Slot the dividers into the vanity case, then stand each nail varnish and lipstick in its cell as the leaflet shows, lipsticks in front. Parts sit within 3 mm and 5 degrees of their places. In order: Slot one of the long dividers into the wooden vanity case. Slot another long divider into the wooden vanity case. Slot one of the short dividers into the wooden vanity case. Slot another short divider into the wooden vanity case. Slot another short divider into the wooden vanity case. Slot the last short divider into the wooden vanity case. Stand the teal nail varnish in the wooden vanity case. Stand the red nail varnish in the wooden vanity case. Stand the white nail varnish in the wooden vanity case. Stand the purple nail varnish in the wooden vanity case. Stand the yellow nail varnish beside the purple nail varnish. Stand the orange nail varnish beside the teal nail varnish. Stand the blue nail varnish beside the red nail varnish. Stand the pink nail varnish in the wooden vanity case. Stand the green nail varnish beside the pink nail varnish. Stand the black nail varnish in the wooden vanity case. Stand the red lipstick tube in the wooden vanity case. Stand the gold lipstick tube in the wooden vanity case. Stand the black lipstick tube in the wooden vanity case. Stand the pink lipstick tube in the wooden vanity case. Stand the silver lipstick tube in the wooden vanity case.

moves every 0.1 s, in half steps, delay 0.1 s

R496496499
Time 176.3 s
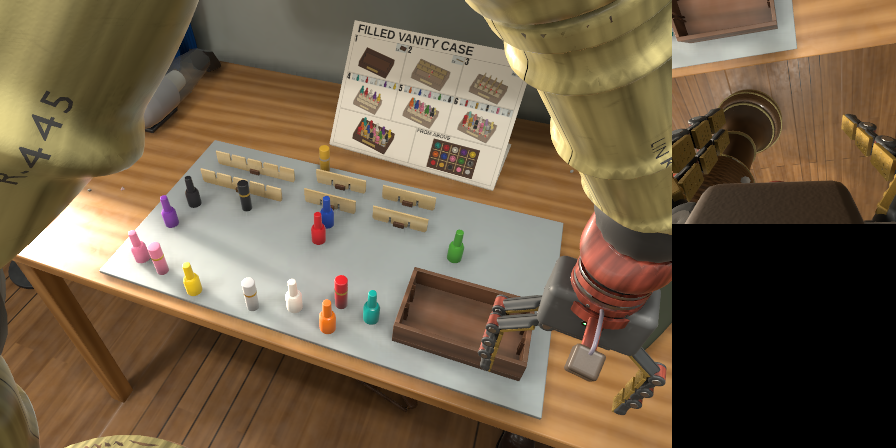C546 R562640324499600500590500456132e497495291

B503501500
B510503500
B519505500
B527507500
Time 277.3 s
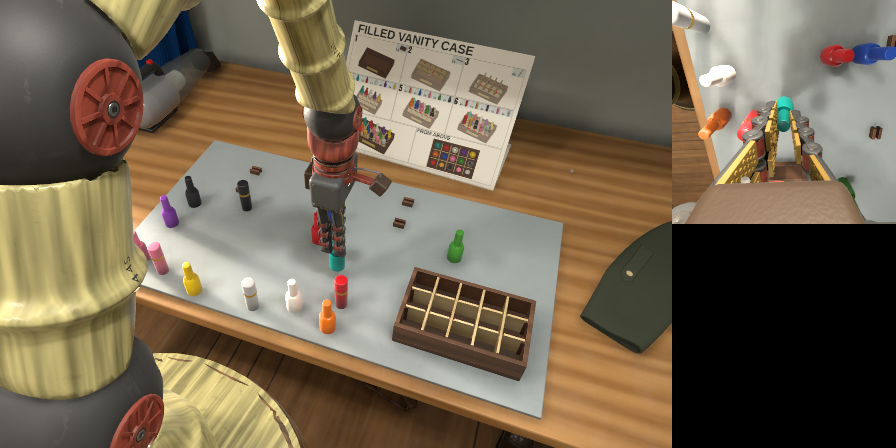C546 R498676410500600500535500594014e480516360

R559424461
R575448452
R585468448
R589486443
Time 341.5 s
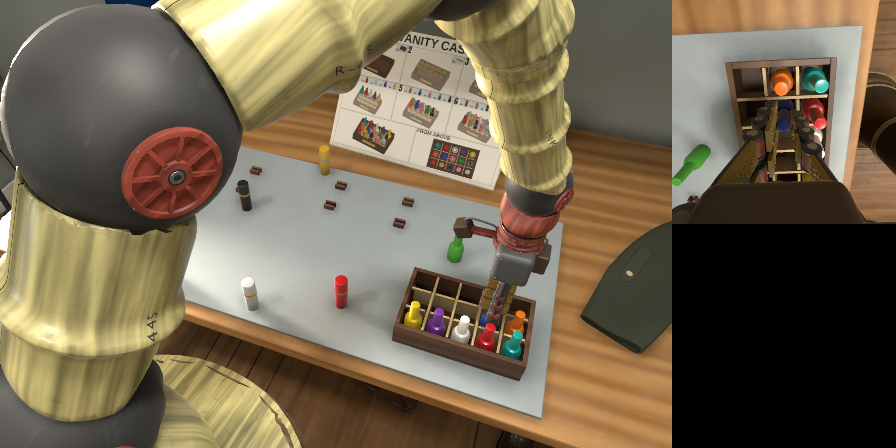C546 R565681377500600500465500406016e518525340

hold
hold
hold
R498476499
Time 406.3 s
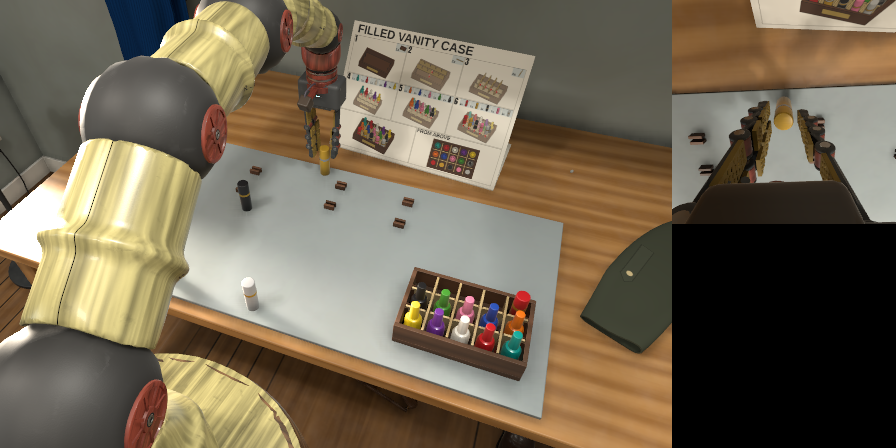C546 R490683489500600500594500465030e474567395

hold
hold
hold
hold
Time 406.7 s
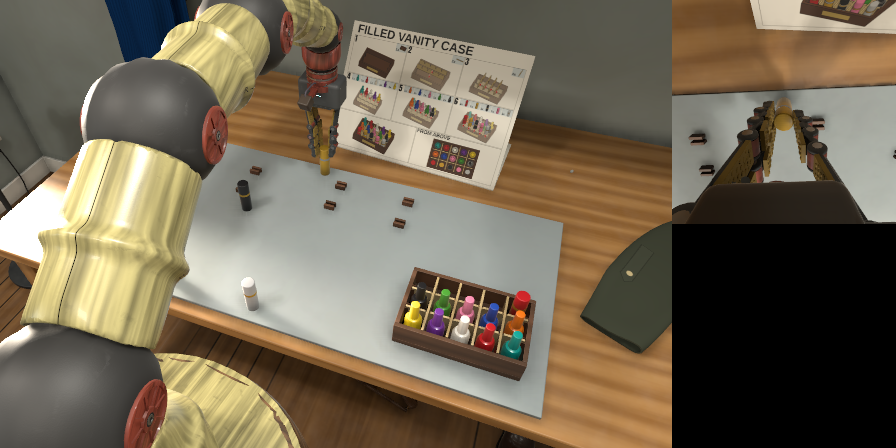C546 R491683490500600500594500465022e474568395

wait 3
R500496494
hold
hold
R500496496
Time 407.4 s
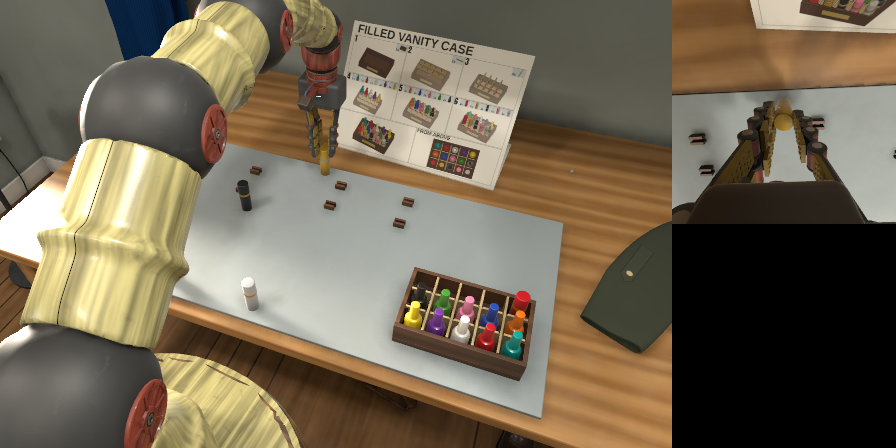C546 R491683489500600500594500465022e474567395

hold
R500492496
R500474496
R502450494
R510418485
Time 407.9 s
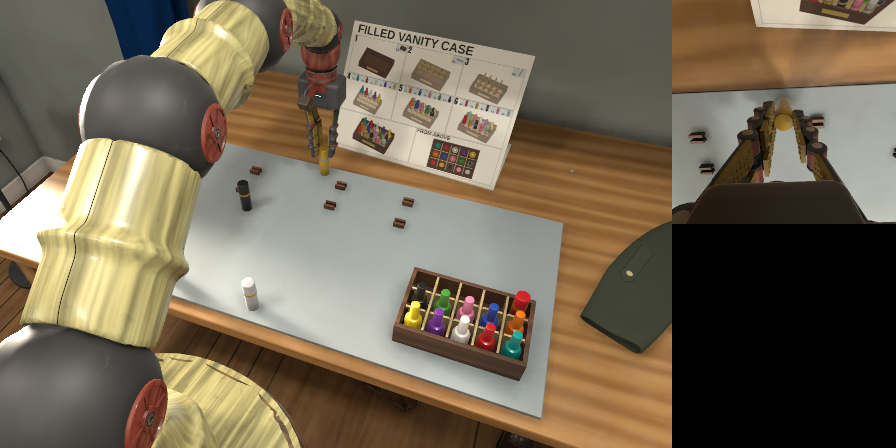C546 R490682489500600500594500465022e473566395

R521402468
R540406449
R553428431
R562456419
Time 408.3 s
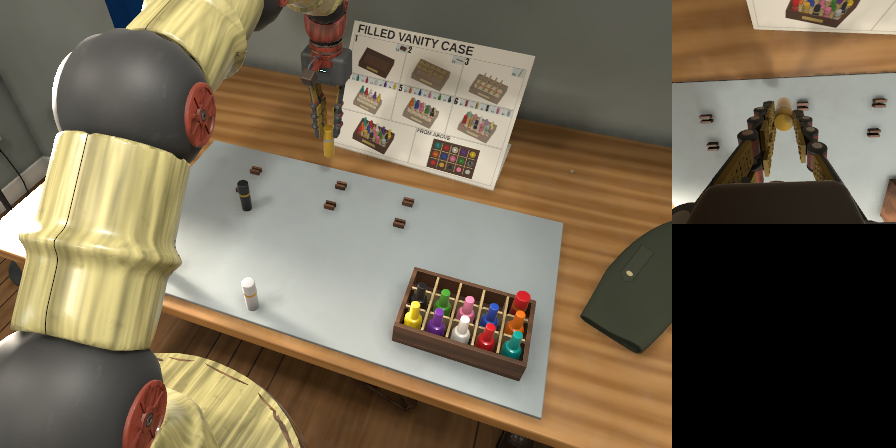C546 R495664483500600501594500465022e475549389

R568476411
R569492407
R569494407
R570496405
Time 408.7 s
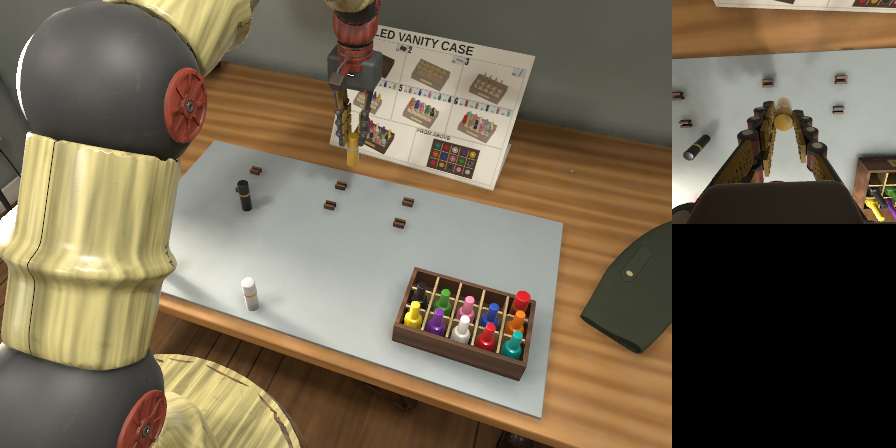C546 R508658466499600501594501465022e482535378

R570496405
R569496407
R571496408
R571496408
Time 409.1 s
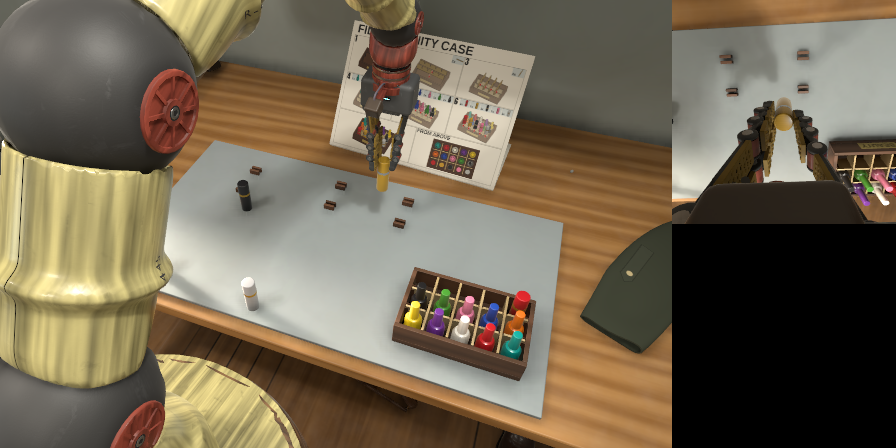C546 R523658446499600501594501465022e489527367

R569496407
R569496407
R569496407
R569496407
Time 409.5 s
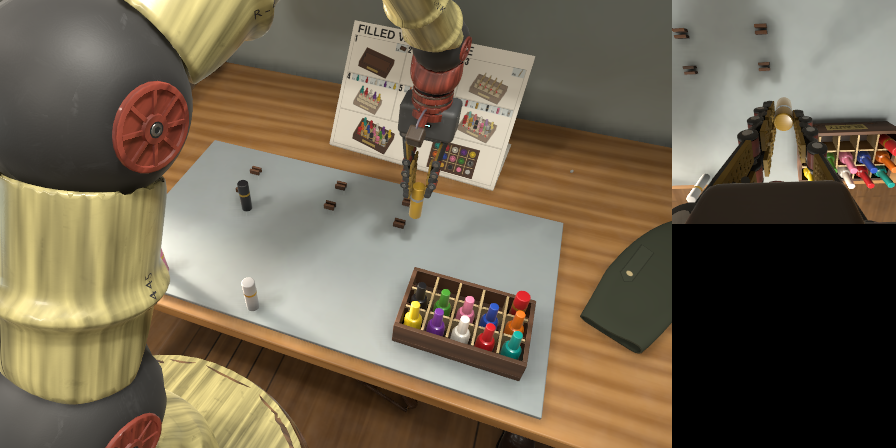C546 R538658427499600501594501465022e496521357

R570496409
R569498407
R568498409
R566498410499500497500
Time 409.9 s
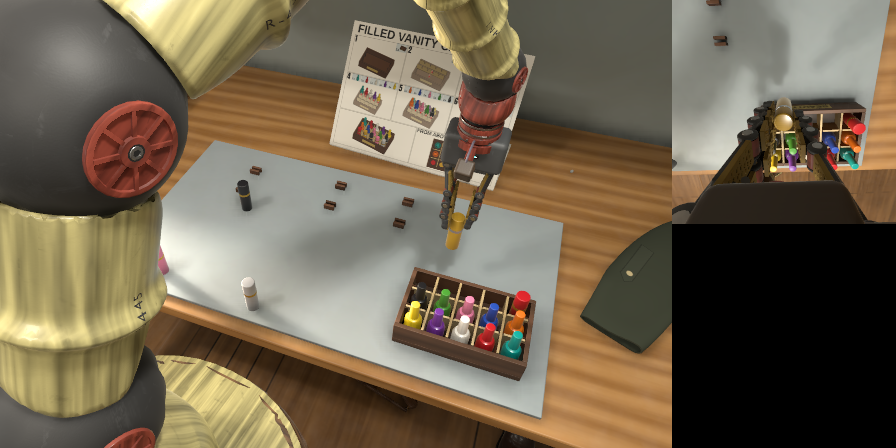C546 R553658407499600501594501465022e503518347

R564496415
R549496431
R534496453
R515496478
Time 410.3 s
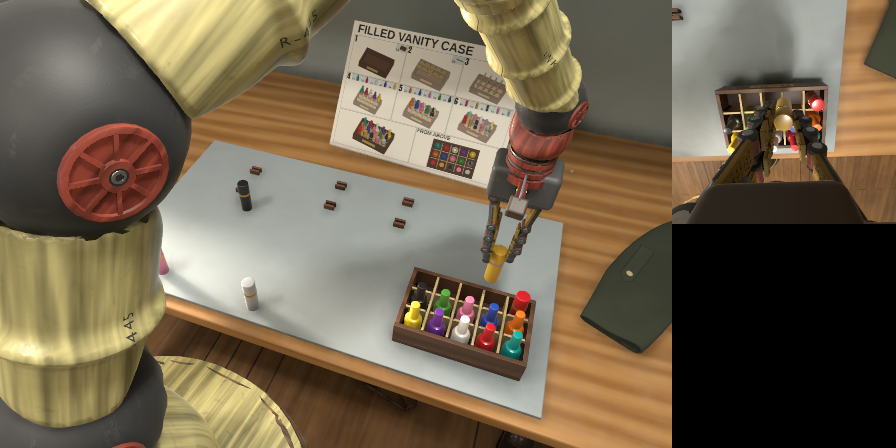C546 R566658390499600501594501465022e509517338

hold
hold
hold
hold
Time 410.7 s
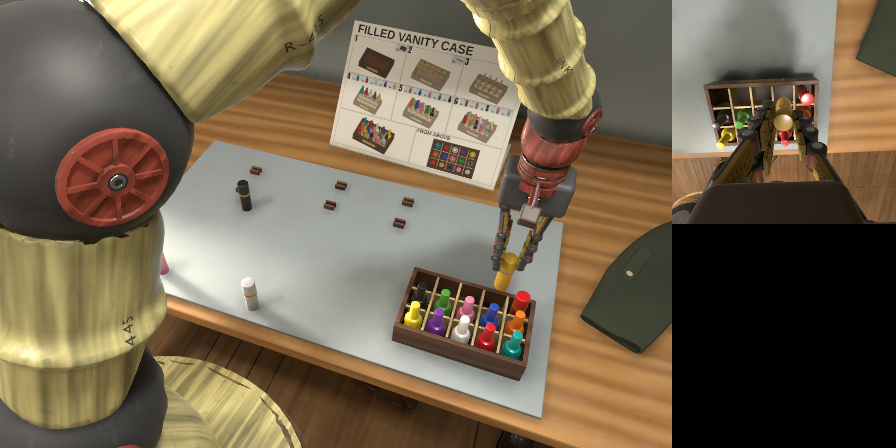C546 R568658387500600500594500465022e510517337

R496496499
R496496500
hold
hold
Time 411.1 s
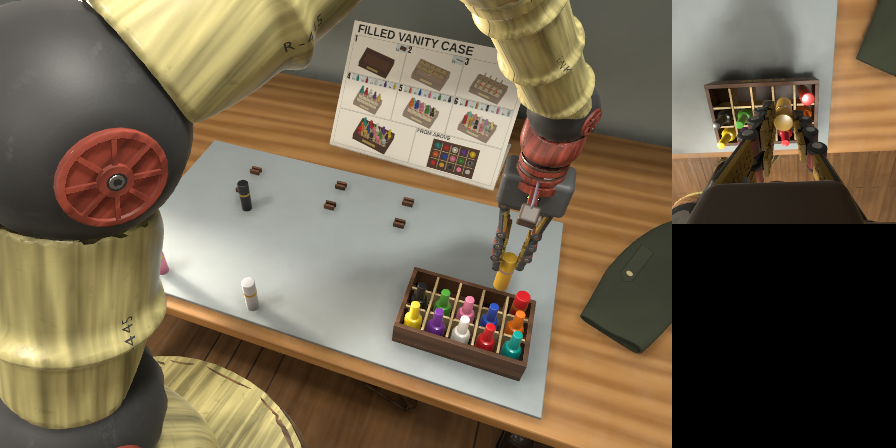C546 R568658387500600500594500465022e510517337

hold
R499510502
R499526502
R499548502
R497560501
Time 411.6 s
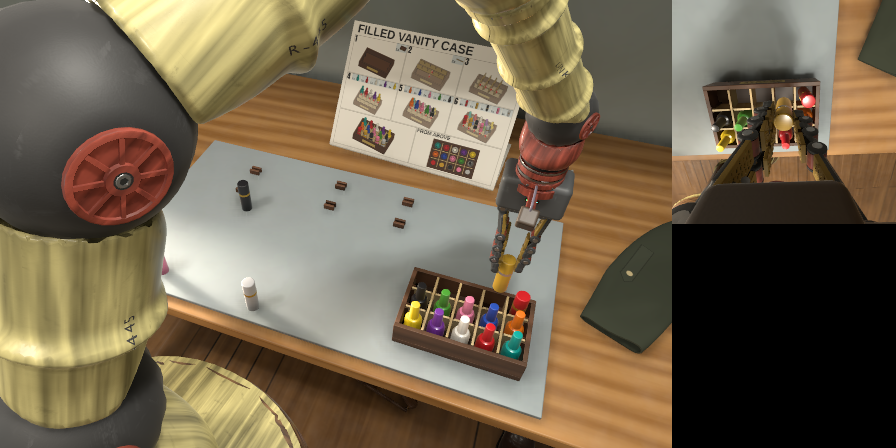C546 R568661388500600500594500465022e511519338

R496566499
R498560499
R496546499
R496532499
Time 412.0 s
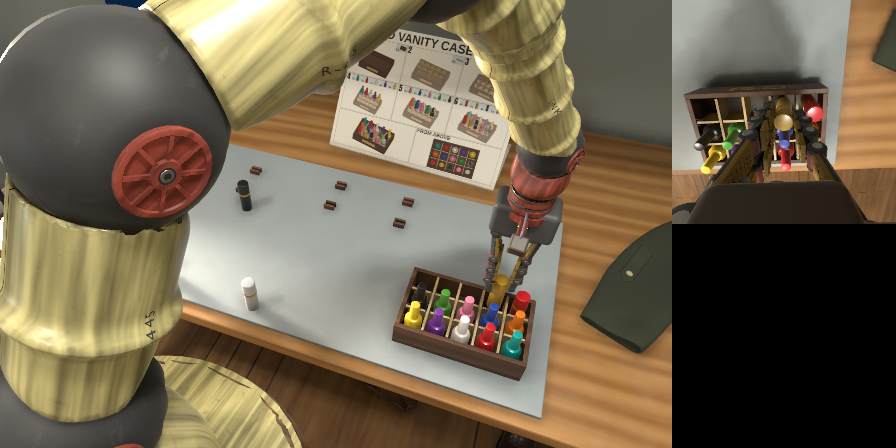C546 R569675388500600500594500465022e516527342

R498516499
R497506497500500500510
R496502499500500500509
hold
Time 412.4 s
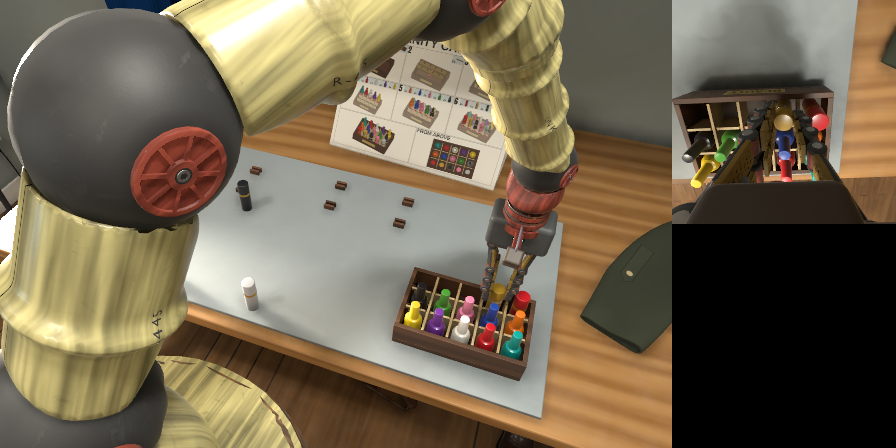C546 R569680388500600500594500465022e517530343

hold
hold
hold
hold
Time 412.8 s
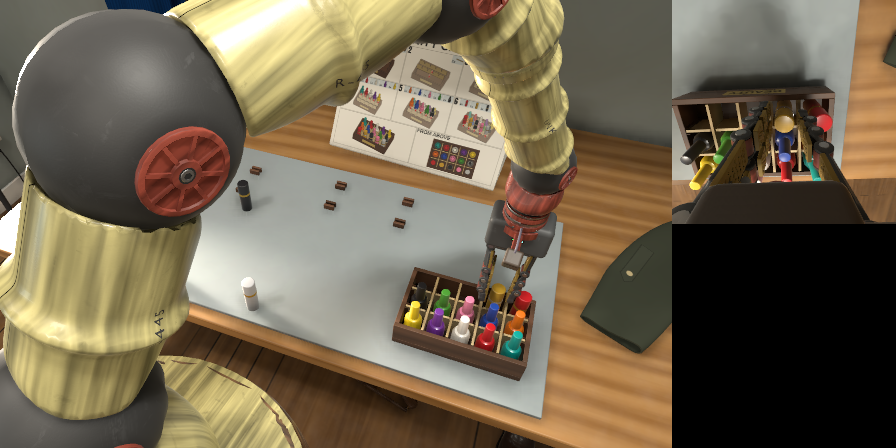C546 R568681388500600500594500465031e517531344

hold
hold
R498474499
R496450500
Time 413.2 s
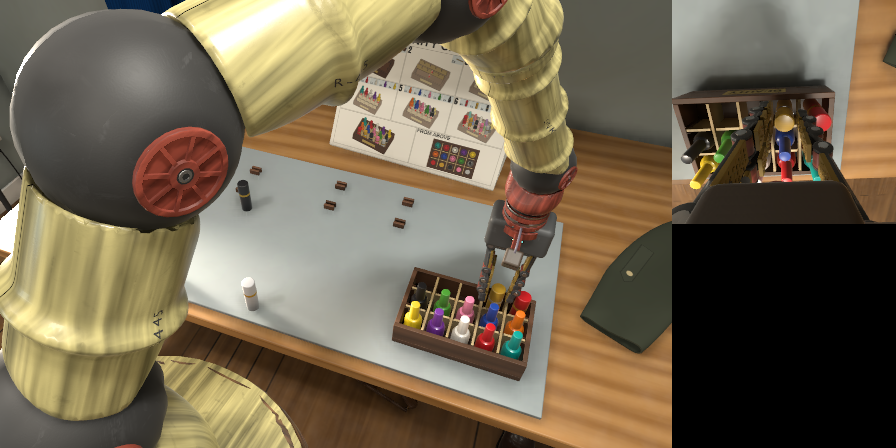C546 R568680388500600500594500465031e517531344

R482422508
R464414516500502500512
R448430529500512500500
R436462537499524502500
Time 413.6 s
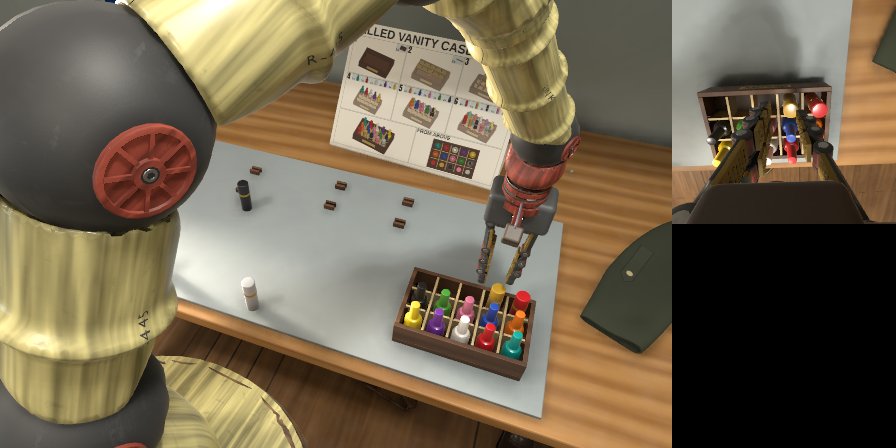C546 R565667390500600501593500464031e511521341

R420486546499528502500
R408494554499528502500
R400496557500528500500
R399496555500530500500
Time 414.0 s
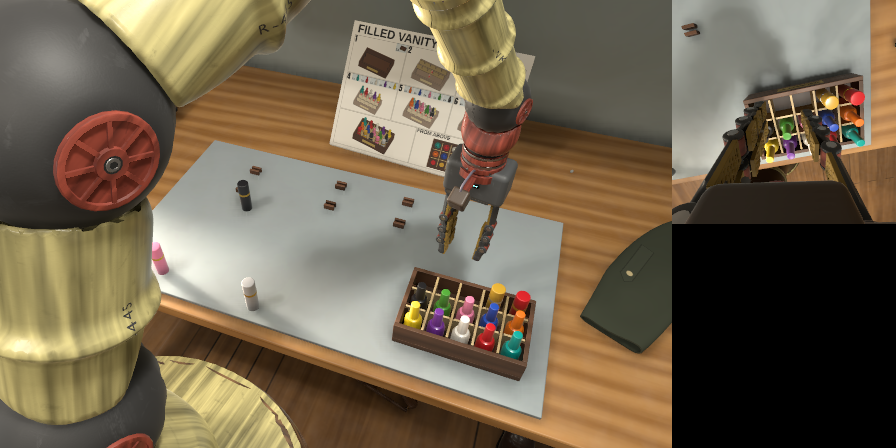C546 R552662398500600500587500450043e501517344

R400498553502528501500
R401496555501528503500
R401496555501528503500
R403498556501528503500
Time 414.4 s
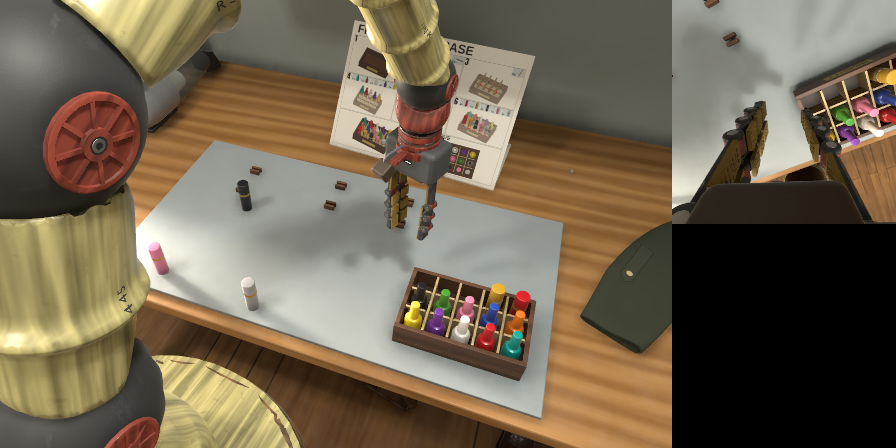C546 R528662411501600500572499431043e490516351

R403498556502528501500
R403498554502528501500
R401496554501528503500
R403496554501528503500
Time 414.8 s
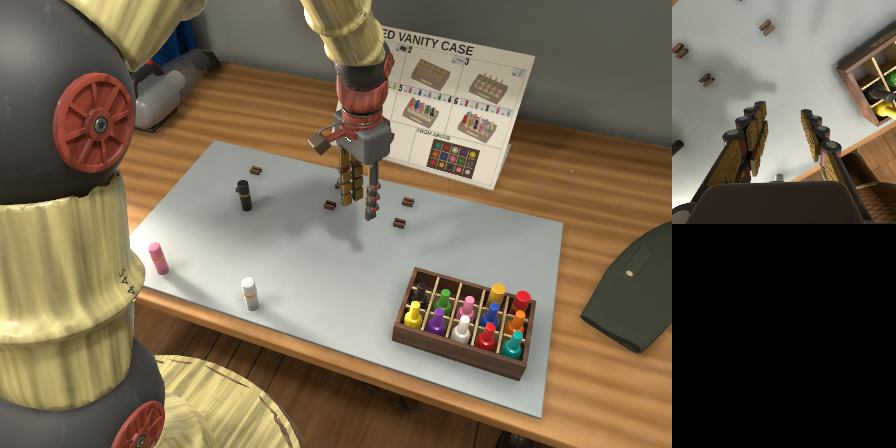C546 R507662424501600499556499417043e480516357

R404496557501528503500
R403498554501528503500
R403498554504528501500
R403496554504528501500
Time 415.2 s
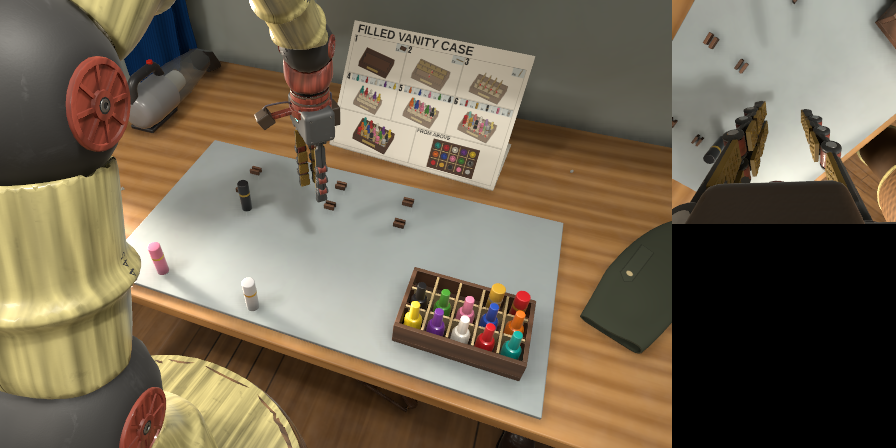C546 R486662436501600499537499407043e470519364

R403494554501528503500
R404496552501528503500
R409498550501530503500
R416502549502530501500
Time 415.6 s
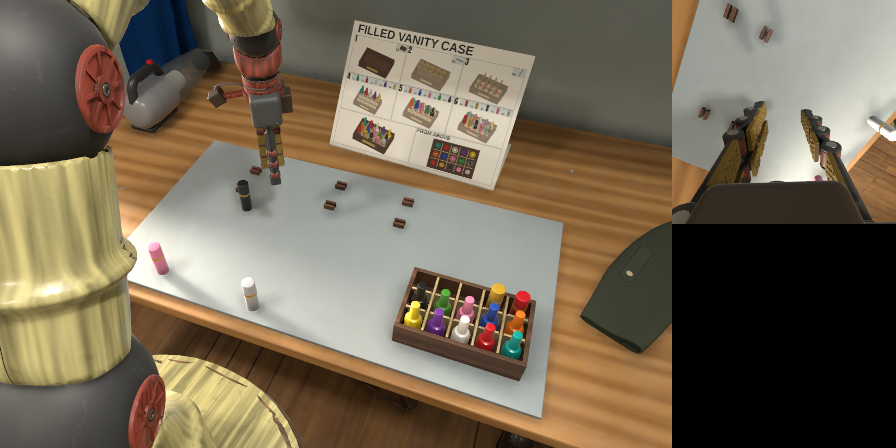C546 R465662448501600499517499401043e459523370

R428520540502522501500
R443538531502514501500
R466546516
R487540506
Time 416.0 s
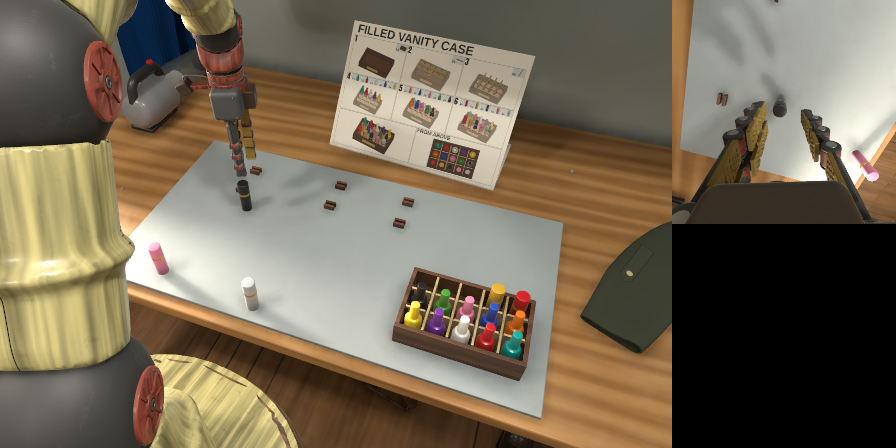C546 R449667458501600499500499400043e451530377

R498522499
hold
R501496496
hold
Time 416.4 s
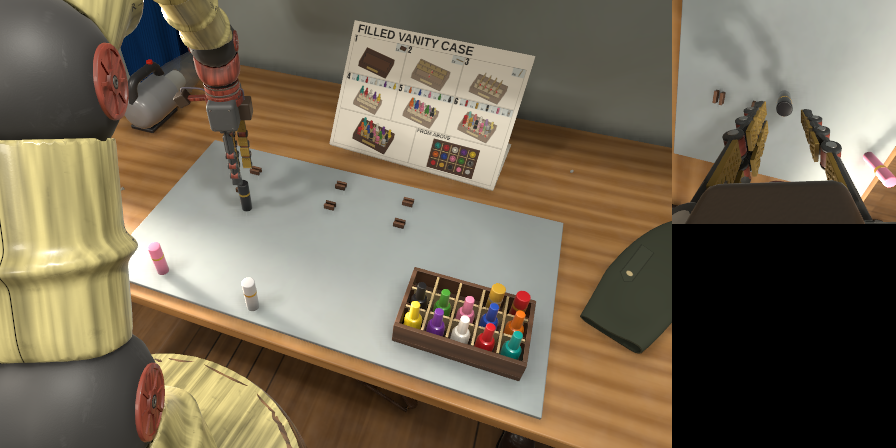C546 R447673459501600500499500400043e450534379

hold
hold
R503496497
R505496498
hold
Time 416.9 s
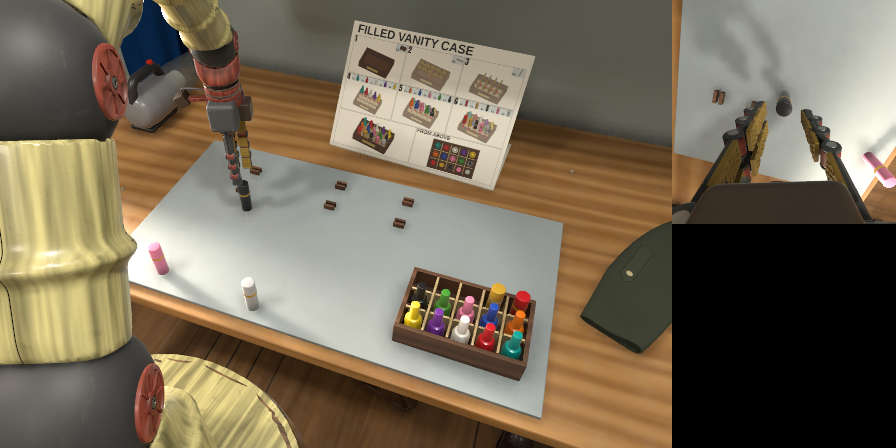C546 R447673459501600500499500400043e450534379

hold
hold
R501512496
R501528496
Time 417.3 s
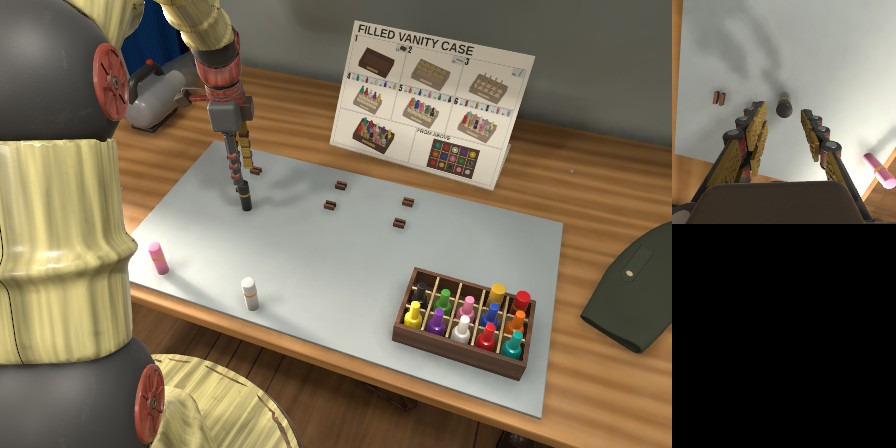C546 R448673459501600500499500400043e451534379

R503538497
R503534499502500501460
R501526496502500501460
R500512496500500500460
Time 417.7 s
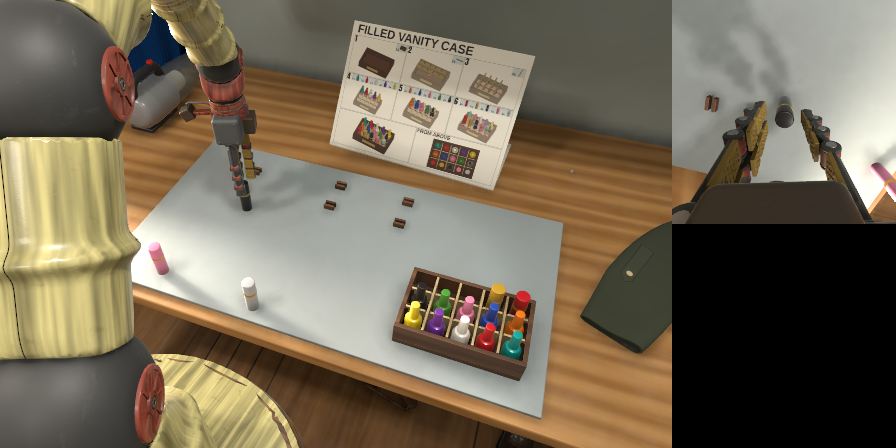C546 R448681459500600500499500400043e451539382

R501502496
R501498496502500501460
R501496498
Re498528495
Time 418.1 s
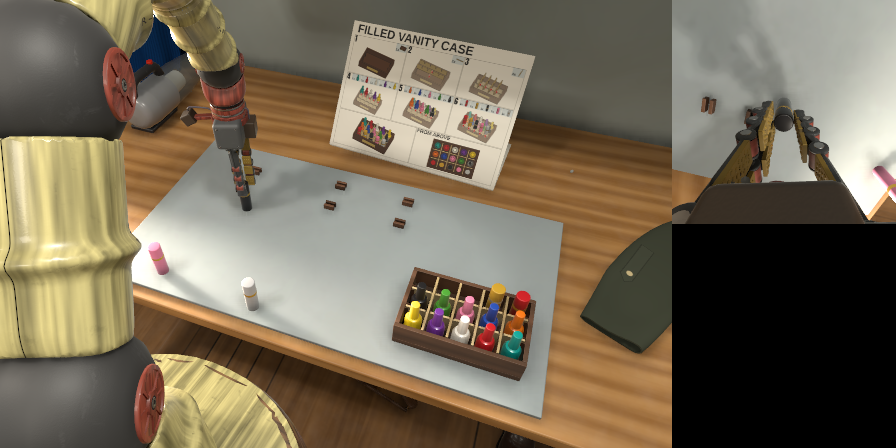C546 R448683459500600500499500400023e451540382

Re501530496
hold
hold
R501476496
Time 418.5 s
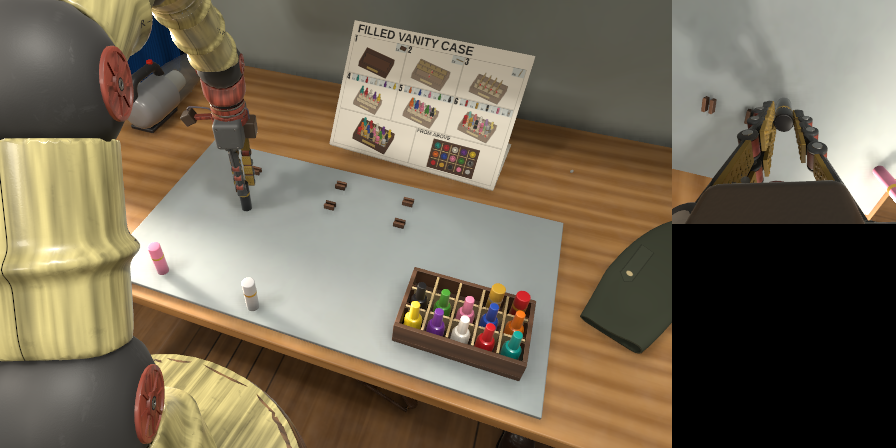C546 R448683459500600500499500400022e451541382

R504452495
R512424492
R524410482
R543410472
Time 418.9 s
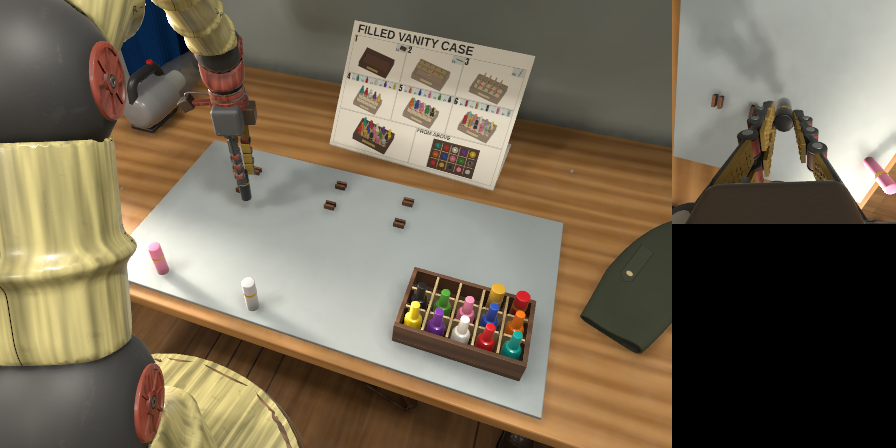C546 R449672458500600501499501400022e451535378

R563426460497502501500
R578452449497508501500
R589472445498514499500
R592486442498512499500
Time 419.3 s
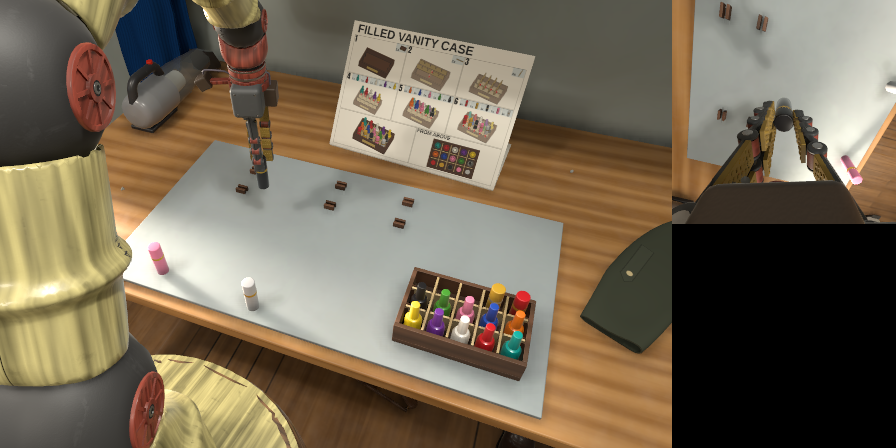C546 R463659449499600501495501400022e458523369

R592492442498510499500
R592498442499508497500
R592498442499508497500
R592496442498508499500
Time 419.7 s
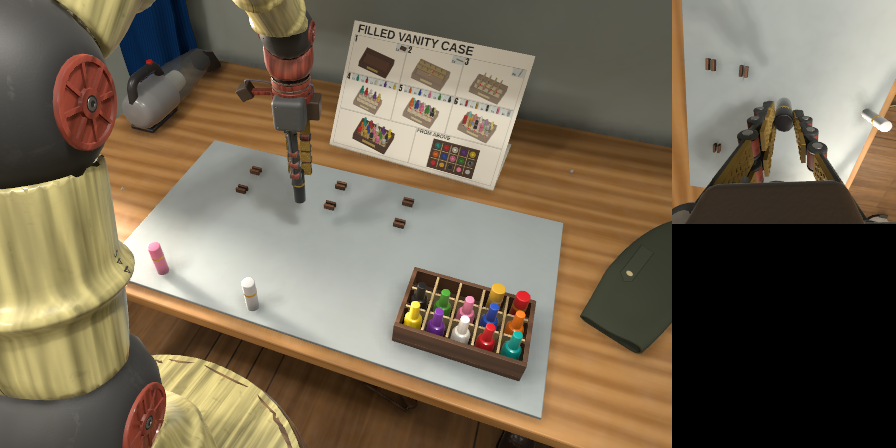C546 R483658438500600501488501401022e467517362

R592496442498508499500
R592496442499508497500
R592498442499508497500
R592496442501508498500
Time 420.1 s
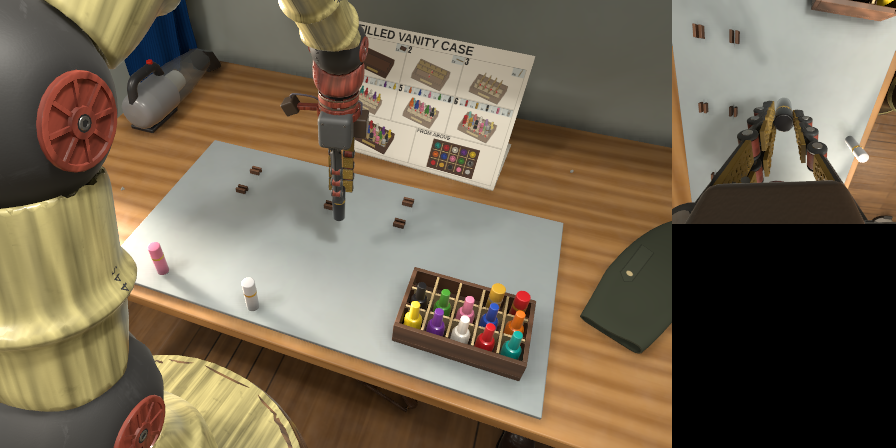C546 R502658426500600500482500402022e476515356

R592496442500508500500
R592496442498508499500
R592498442498508499500
R592498442499508497500
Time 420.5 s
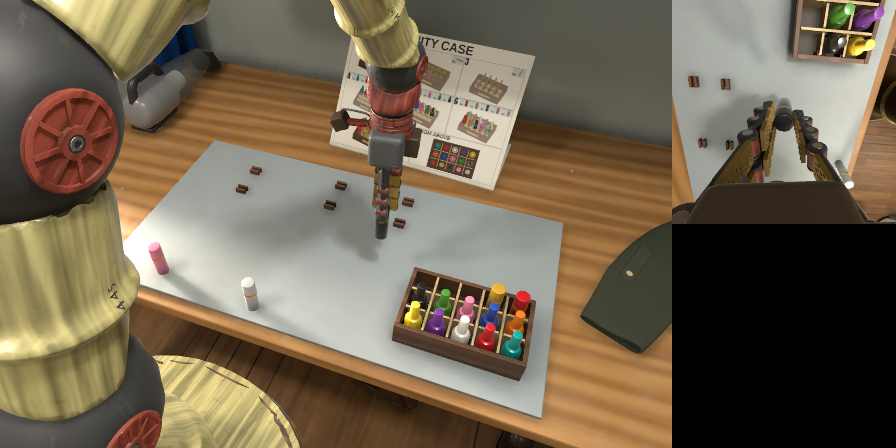C546 R522658414499600500476500403022e485513350

R592498442499508497500
R590496441499508497500
R589496443499508497500
R589498445499508497500
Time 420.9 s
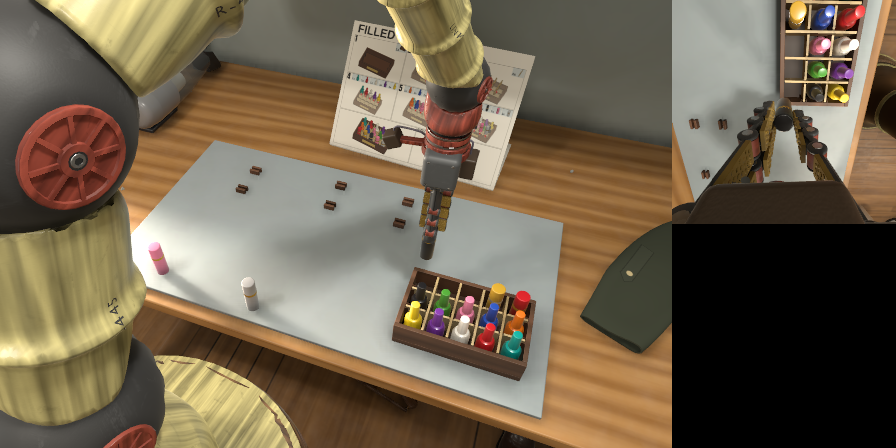C546 R541658402500600500470500404022e495514344

R585498448500508500500
R566496459500506500500
R543496472499504497500
R517498485499502497500
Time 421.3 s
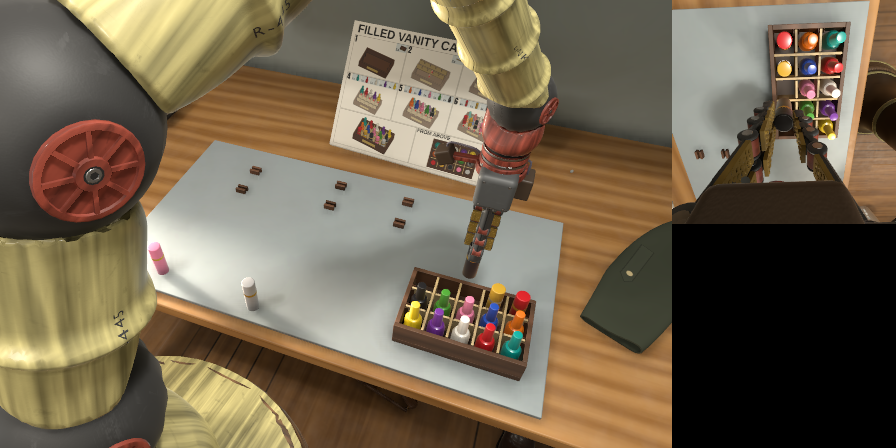C546 R557658392499600501466500406022e504515339

R501496496
hold
hold
hold
